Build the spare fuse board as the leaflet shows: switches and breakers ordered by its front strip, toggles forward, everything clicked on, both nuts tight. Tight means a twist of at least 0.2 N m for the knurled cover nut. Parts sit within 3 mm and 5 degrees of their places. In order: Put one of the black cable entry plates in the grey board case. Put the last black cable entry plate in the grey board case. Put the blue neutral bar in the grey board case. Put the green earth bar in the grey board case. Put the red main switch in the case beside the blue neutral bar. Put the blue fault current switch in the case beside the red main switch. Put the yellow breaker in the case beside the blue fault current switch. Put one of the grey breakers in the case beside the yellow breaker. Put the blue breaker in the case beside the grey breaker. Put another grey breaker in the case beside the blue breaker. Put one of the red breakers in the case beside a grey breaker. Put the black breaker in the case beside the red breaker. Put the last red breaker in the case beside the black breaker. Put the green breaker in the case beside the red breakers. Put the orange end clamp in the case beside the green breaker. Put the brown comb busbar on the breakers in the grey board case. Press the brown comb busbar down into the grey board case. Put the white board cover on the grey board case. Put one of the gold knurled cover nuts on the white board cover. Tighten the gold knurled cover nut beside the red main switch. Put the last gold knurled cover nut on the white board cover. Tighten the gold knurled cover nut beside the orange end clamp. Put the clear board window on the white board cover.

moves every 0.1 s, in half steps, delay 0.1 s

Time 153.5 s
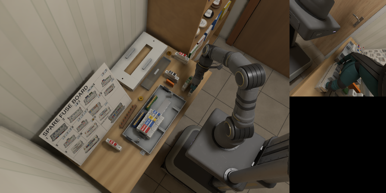C569 R575805386500600501447501415038t512504605i512574605m505536562e603708353

Rt500502500i500497500
Rt500504500i500495500
hold
Rt500504500i500495500
Rt500503500i500495500
Rt500503500i500495500
Rt500504500i500495500
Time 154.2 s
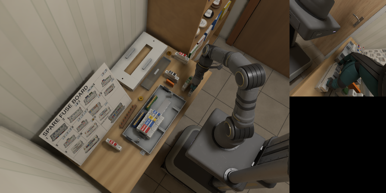C569 R575805386500600501447501415030t512509605i513567605m505536562e603708352

Rt500504500i500498500
Rt500502500i500497500
Rt501509499i501490498m500500498
Rt501515498i502484497m500500497
Rt501516498i502483497
R499496501t501518497i502483496m500500497
R499478501m500500497
R499454501
R500424500m500500497
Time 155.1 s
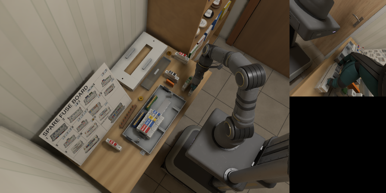C569 R575804386500600501447501415026t513511605i513563605m505536558e603707352

R500404500
R500394500
R500400500m500500498
R500428500
hold
